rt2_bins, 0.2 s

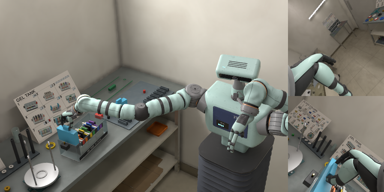R 541 -724 1072, 22 -8 -97, 12 -99 11, 23, tips 12 14 104, 12 61 105, 6 38 53. L 454 187 1352, 0 0 -100, -100 0 0, 81, tips 13 10 103, 18 -89 104, 3 -90 105. Base. Camera 1420 576 2203, -64 -55 -54, -62 78 -4

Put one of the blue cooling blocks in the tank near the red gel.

0 128 128 128 128 128 128 231 128 128 128 128 128 128 128 128 128 128 128 128 128 128 128 0 128 128 128 128 128 128 128 128 128 128 128 128
